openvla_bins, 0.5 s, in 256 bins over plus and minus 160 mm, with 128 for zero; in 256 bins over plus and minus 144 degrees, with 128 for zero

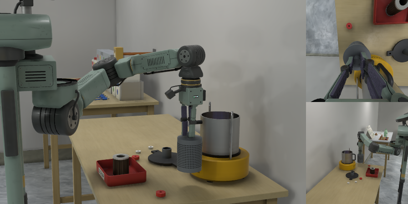R 122 94 1446, 0 98 19, -31 -18 94, 18. Base. Camera 557, 0 -98 -19

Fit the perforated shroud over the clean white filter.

133 35 116 128 128 128 0 128 128 128
